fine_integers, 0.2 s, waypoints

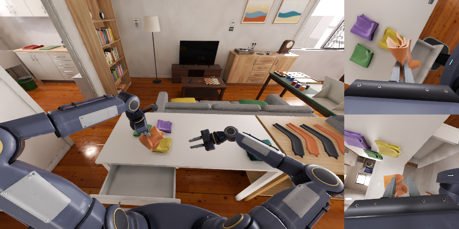R 458 -91 1012, -2 89 -46, -93 -18 -31, 28. L 435 153 1125, 13 -17 -98, -93 -37 -5, 8. Base. Camera 57 4 1597, 75 4 -66, 5 -100 0
45806,-9094,101243,-17681,11966,7511,2800,43454,15342,112483,25267,-17147,3110,810,0,0,0

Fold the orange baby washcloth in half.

47576,-10487,102094,-16499,12728,8421,3100,45301,12572,114318,24408,-18767,3423,595,-76,-80,0
